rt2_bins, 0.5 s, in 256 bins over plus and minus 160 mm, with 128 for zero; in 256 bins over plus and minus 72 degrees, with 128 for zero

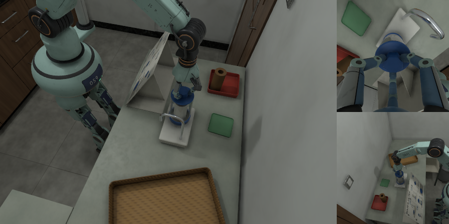R 573 -13 222, 0 0 -100, -96 -29 0, 36, tips 0 -26 145, 23 13 145, -23 13 145. Base. Camera 713 -509 828, -21 52 -83, 91 41 3

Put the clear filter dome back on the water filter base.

0 128 128 128 128 129 120 167 128 104 136 155 144 142 102 145 141 128 128 128
